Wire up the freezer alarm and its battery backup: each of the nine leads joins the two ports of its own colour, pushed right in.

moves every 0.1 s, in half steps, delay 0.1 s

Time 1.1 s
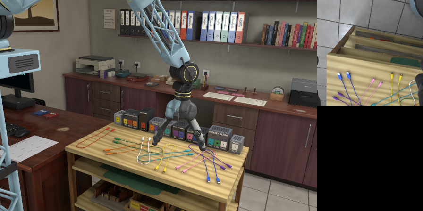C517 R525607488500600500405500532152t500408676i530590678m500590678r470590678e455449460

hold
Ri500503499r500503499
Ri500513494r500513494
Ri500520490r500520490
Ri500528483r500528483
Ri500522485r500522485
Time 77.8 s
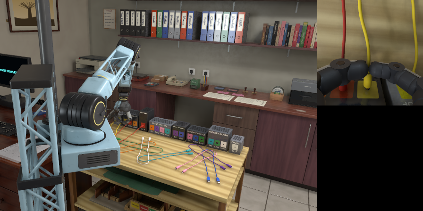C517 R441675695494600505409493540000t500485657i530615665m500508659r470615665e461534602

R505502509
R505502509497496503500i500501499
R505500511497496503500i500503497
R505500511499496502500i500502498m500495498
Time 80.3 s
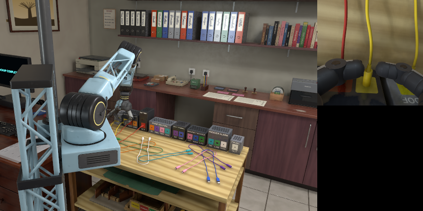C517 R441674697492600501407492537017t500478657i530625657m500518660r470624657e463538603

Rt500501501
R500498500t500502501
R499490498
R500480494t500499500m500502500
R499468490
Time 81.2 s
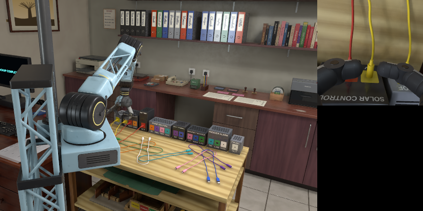C517 R443664693492600502408492539019t500478658i530625657m500520660r470624657e464530599

R577472440499516498500
R590488436498516499500
R592494435498516499500
R592500435498518499500
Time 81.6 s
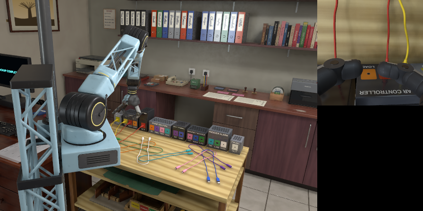C517 R459659681494600502413494548019t500478658i530625657m500520660r470625657e471518591

R592498435498518499500
R592498435499518498500
R593500437499516498500
R593502437498516499500e534478464
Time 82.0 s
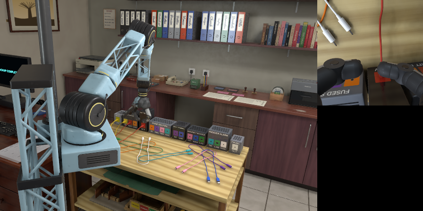C517 R481659666496600503420495560019t500478658i530625657m500520660r470625657e482510581

R593500437498518499500
R593498437498518499500
R593498437499518498500
R593500437499516498500
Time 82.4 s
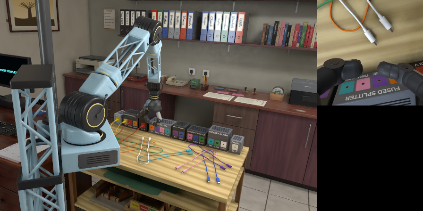C517 R498659655497600502428496569019t500478658i530625657m500520660r470625657e488507575

R593500437498516499500
R593500437498518499500
R595500437498518499500
R593500437499518498500
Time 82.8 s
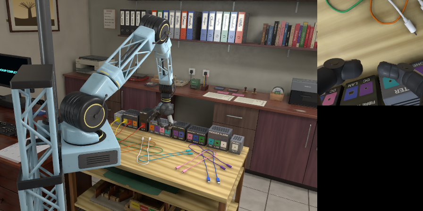C517 R519659640498600502438497578019t500478658i530625657m500520660r470625657e498504565

R591500438499516498500
R590504436498516499500
R589510438498516499500
R582518444498516499500
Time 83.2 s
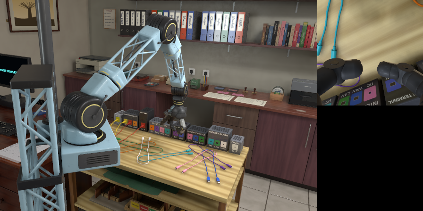C517 R538660628499600501448499585019t500478658i530625657m500520660r470625657e506504557

R572526451499514498500
R556532462499512498500
R542536470499510498500
R528534480499508498500
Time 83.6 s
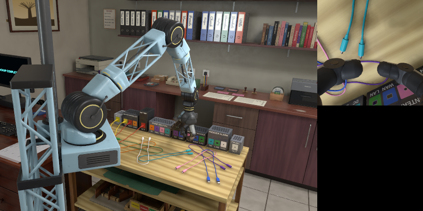C517 R549665620499600500455499589019t500478658i530625657m500520660r470625657e511507555

R520528488
R509516494
hold
hold
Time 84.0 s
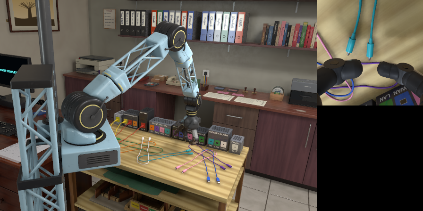C517 R553670617500600500457500590019t500478658i530625657m500520660r470625657e514511555

R500500500
R499504498t500503500m500498500
R491514496500502500500t500502499m500498499
R481524493t500504498i500498502m500494497r500496503
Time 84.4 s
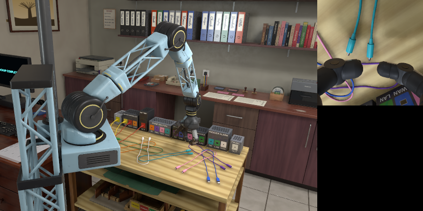C517 R552671617500600500458500591017t500479658i530625657m500519660r470625657e514511556

R477538492500504500500t500500499i500499500m500499500r500501500
R479544491t500502499i500499501m500496499r500499501
R484544494t500500501i500501499m500501501r500502499
R489538497m500499500
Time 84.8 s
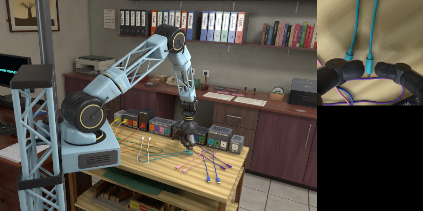C517 R548680616500600500459500591012t500480657i530622659m500516659r470624657e514515559

R496528499t500500501m500501501
R498520499m500501501
R499510502
R496508507
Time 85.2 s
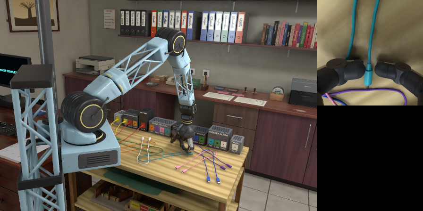C517 R547683616501600500459500591012t500481657i530623659m500517660r470625657e514517561

R493510512
R493510512501500502500t500499502
R494514514
R494516514
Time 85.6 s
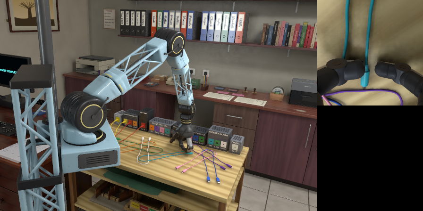C517 R546684618500600499460501591012t500481657i530623659m500517660r470625657e513518563

R496516509
hold
hold
Rt500498502i500502498
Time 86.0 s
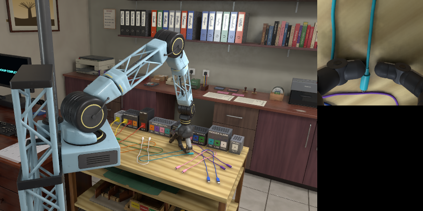C517 R545685620500600500459501591012t500482657i530623659m500516659r470625657e513520564

Rm500501501
hold
R504502499i500503497
R505502496
R507504496m500501501
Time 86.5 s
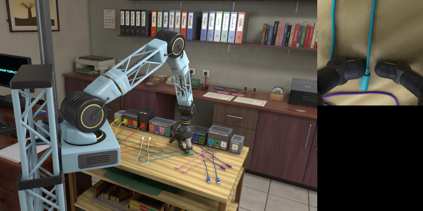C517 R545685620500600500459500591012t500482658i530622659m500517660r470625657e514520564

Rt500497502
hold
hold
Rt500500501i500502498m500499501
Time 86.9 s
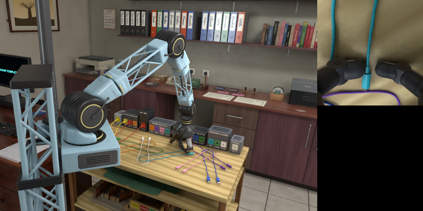C517 R546685619500600500459500591013t500481658i530622659m500517660r470625657e514520563

Rt500504500m500495500
Rt500505500
R502506499m500495500
Rt500504500m500495500
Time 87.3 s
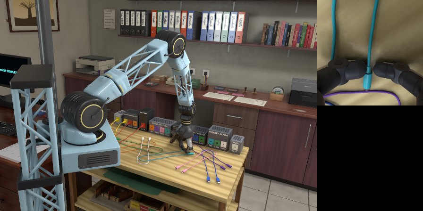C517 R547685619500600500459500591005t500485657i530622660m500513660r470625657e514520563

hold
Rt500499500m500499500
Rt500501499i500501499m500496498r500498502
Rt500503498i500497503m500493496r500493506
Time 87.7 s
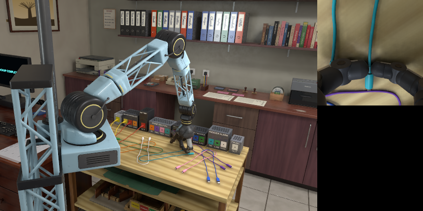C517 R547685619500600500459500591002t500486657i530622660m500511660r470625657e514520563

R499504498t500504498i500493506r500491508
R499502498i500491507r500491507
R499496498i500490507r500492506
R499486498i500491507m500494497r500492506
